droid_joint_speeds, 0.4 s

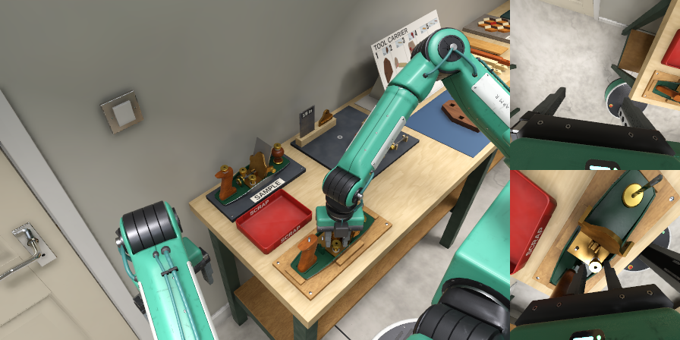R joints 128 -4 -117 106 -55 56 136, 409 116 63, 0 1 -100, -71 -70 -1, 33. L joints 161 73 -139 98 110 -108 20, 463 528 259, 0 0 -100, 0 -100 0, 110. Torso joints 508. Base. Camera 90 627 894, 56 -46 -69, -69 -72 -9

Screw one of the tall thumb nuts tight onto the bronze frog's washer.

[-0.27, 0.10, 0.23, -0.01, -0.31, 0.28, -1.75, 0.70, 0.00, 0.01, 0.00, 0.01, 0.00, 0.00, 0.00, 0.00, 0.002, 0.000, 0.000, 0.000]
